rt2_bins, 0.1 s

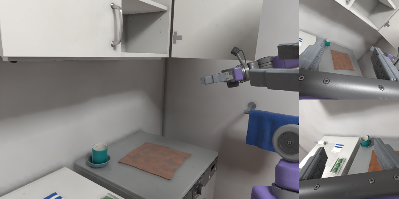R 289 -359 433, 97 -8 -25, -11 -99 -13, 94. L 291 77 518, 59 -80 -7, -71 -56 42, 94. Camera 501 447 529, 0 -98 -22, -100 -1 3

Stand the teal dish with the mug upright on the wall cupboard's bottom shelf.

0 142 120 117 133 133 125 0 128 128 128 128 128 128 0
